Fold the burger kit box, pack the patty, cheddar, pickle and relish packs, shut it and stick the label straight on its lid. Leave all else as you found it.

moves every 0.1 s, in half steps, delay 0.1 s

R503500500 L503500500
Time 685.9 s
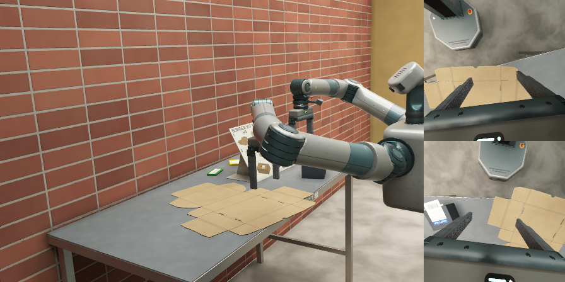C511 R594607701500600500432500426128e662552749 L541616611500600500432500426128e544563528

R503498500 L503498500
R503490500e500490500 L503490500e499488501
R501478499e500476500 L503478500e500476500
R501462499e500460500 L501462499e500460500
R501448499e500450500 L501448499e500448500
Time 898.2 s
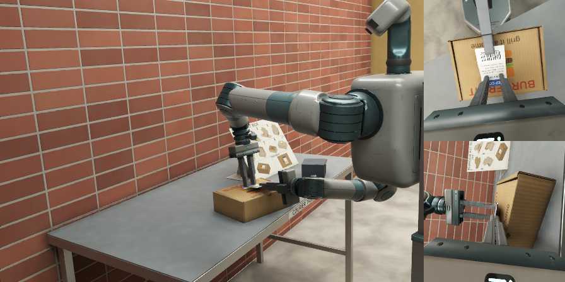C511 R542632656441517579510598486000e656635640 L532636669511598486420500440030e517538600

R501496499500500500510
R501494499
R500494500
R502496496
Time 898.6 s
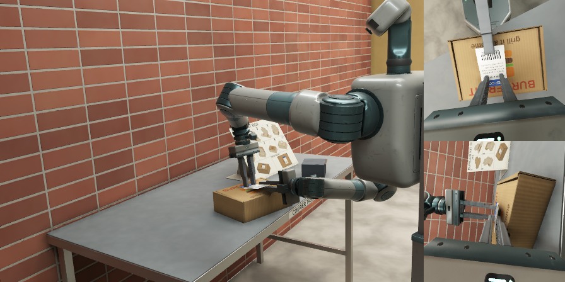C511 R542632656441518579510598486010e656635640 L532636669511598486420500440030e517538600

R511496485
R521496470
R535496455494500497500e509510486
R542498445490500492500
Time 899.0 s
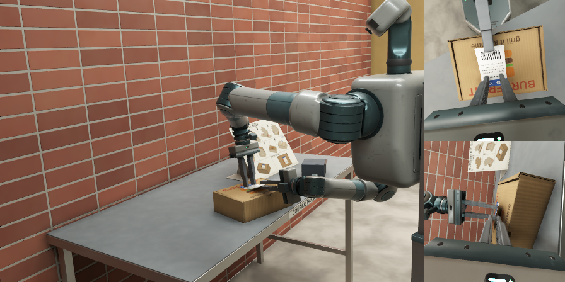C511 R544631654441518579510598486010e656636640 L532636669511598486420500440030e517538600

R543502443481500485500
R541510444474500480500
R541516444469500477500
R540526445467500476500
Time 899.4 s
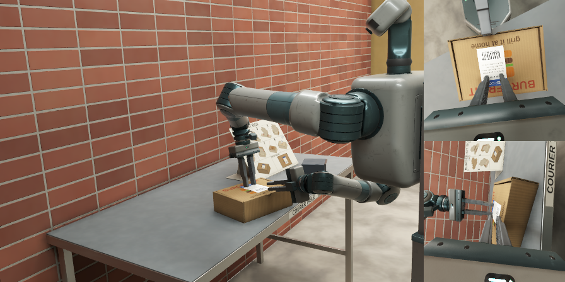C511 R551631645443530576518595476010e657638635 L532636669511598486420500440030e517538600

R535552452474500480500e502516469
R526576463482500486500e518518473
R518570478490502492500e524514481
R511546488
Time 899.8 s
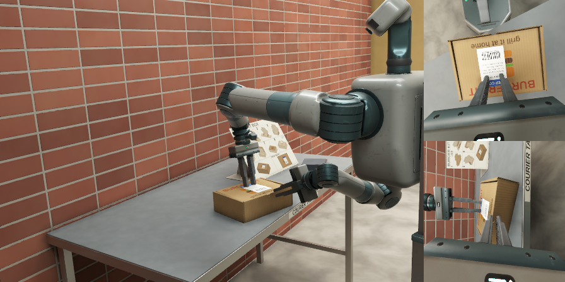C511 R555637638446544572526590464010e657640631 L532636669511598486420500440030e517538600

hold
R501508499499500499500
hold
R500502500
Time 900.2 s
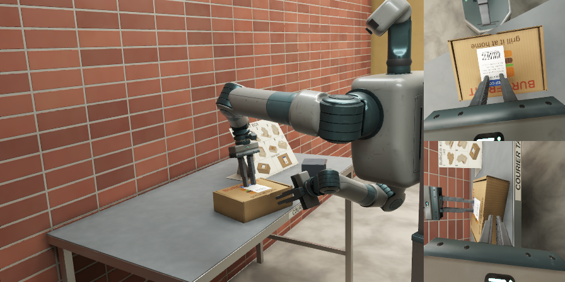C511 R557642637447547571528589462010e659642630 L532636669511598486420500440030e517538600

R499504501500500500530
R494516508
R486526518
R483528523
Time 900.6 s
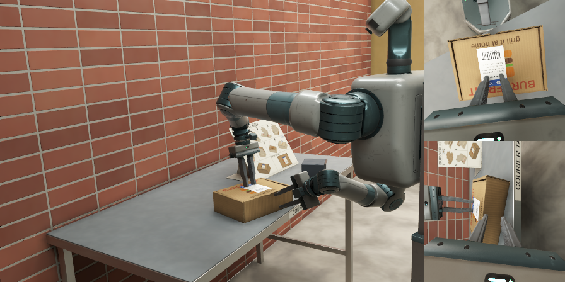C511 R556643637447547571528588462040e659642630 L532636669511598486420500440030e517538600

R482520525
R486510518
L503512494
L514512482
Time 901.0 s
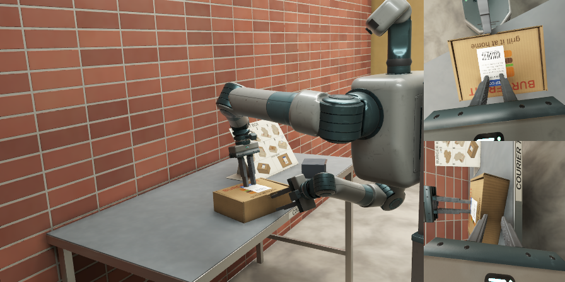C511 R554646640448547571528588462040e660641631 L532636669511598486420500440030e517538600

L524514467
L535514452e480476483
L543514443
L544514441
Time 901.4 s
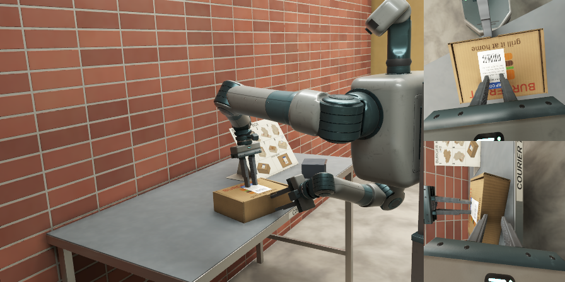C511 R553646641447547571528588462040e659641631 L534636667510599487420500440030e515536599

L546514437
L546514437e476492479
L547514436e473504479
L546512440
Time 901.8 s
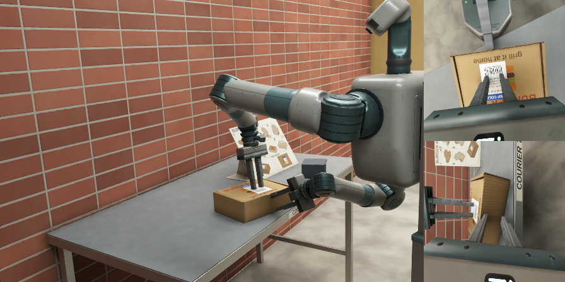C511 R554646641447547571528588462040e660641631 L540636659509599488420500440030e512531595

L546512440
L535512452
L523508469
L511492482
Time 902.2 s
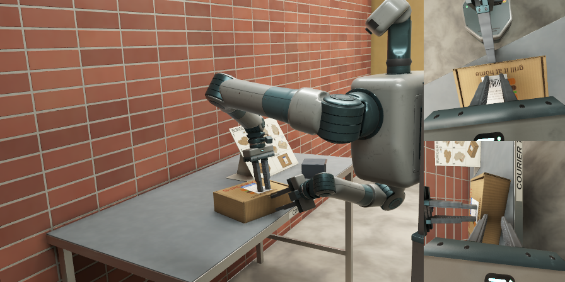C511 R554646640447547571528588463040e660641631 L546636651510599487420500440030e508530592

L509476489
L504472496
L501476499
hold
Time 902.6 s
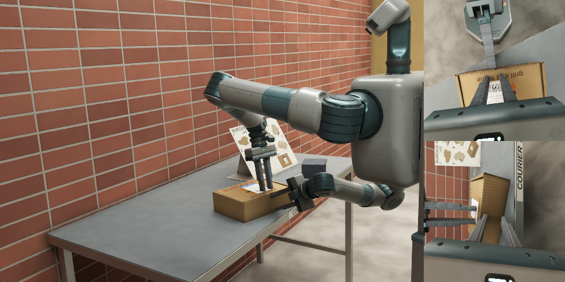C511 R553646641447547571528588462040e659641631 L547634649511598486420500440030e507528591

hold
hold
hold
hold
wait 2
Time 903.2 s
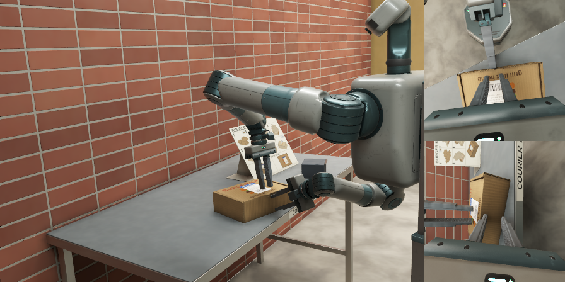C511 R553646641447547571528588462040e659641631 L547633649511598486420500440030e507527591

hold
R514496482 L495472494500500500540
R526490466 L482444486
R537482448 L456426467e468446453
R543478437499500499500e511520455 L431430441e450444429
R550474427497500497500e517534423 L410436425e439448412
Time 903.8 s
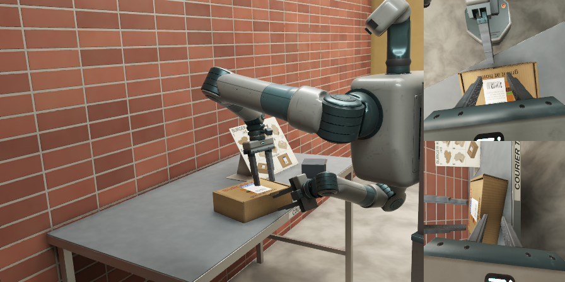C511 R556645637447547571528588462040e660642630 L545627648511598486420500440070e505523588

R552474426494500497500e522540399 L398442417e433456402
R541480444e519534413 L395444414
Re511520444 L395444414
R513496488 L395444414
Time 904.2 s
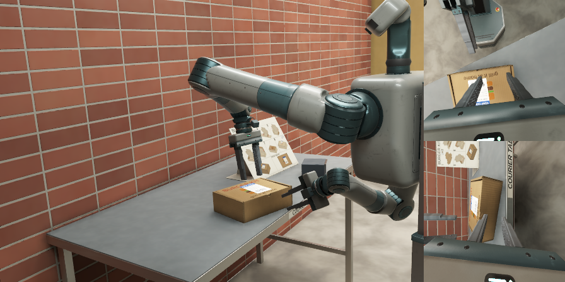C511 R564640626448550569529587460040e664648615 L528616635511598487420501440070e493514569

L399448418499500501500
L427462437
L458478462
hold
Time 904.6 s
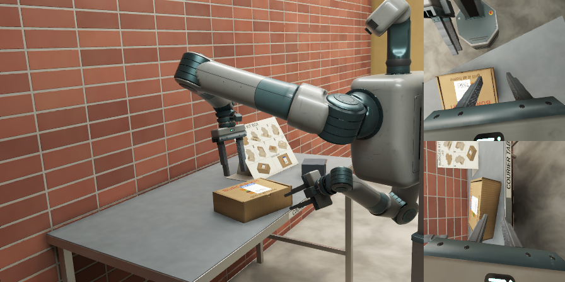C511 R564640625448550569529587460040e664648614 L514608623511599487420501440070e486511555

hold
hold
hold
hold
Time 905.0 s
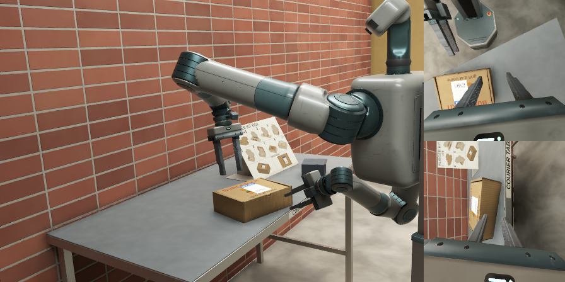C511 R565640625448550569529587460040e664648614 L512607622510598486420500440070e486511555

hold
hold
hold
hold
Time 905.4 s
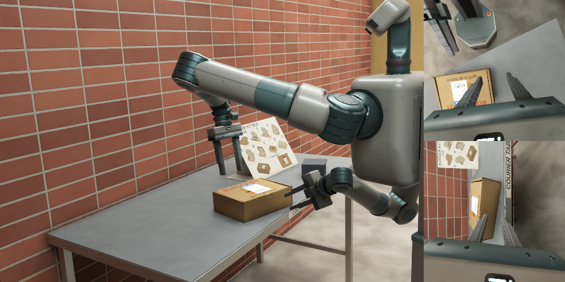C511 R565640625448550569529587460040e664648614 L512607622510598486420500440070e486511555

hold
hold
hold
hold
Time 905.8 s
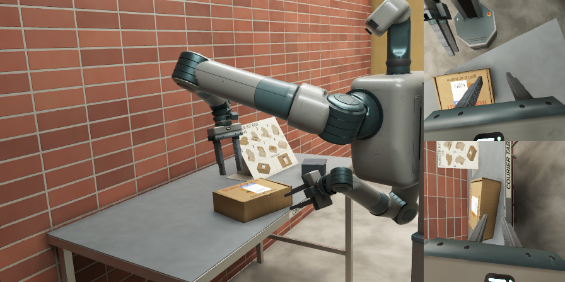C511 R565640625448550569529587460040e664648614 L512607622510598486420500440070e486511555

done
